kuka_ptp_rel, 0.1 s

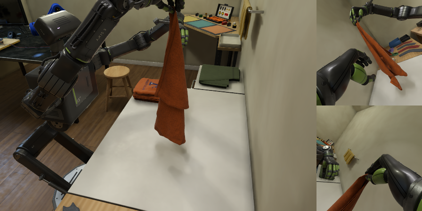R joints 130 25 -77 45 136 -62 -25, 543 -64 621, 34 61 -71, 35 62 70, 0, tips 12 40 125, 19 51 126, 3 51 126, -12 44 120, -28 49 109. L joints 98 50 -61 76 138 -68 -40, 515 160 402, 15 -60 -79, -21 76 -62, 37, tips 15 -21 125, 21 -73 126, 4 -73 125, -13 -72 122, -27 -75 110. Torso joints 323. Base. Camera 697 -836 776, -22 80 -56, 97 25 -2

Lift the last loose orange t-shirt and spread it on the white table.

; hold
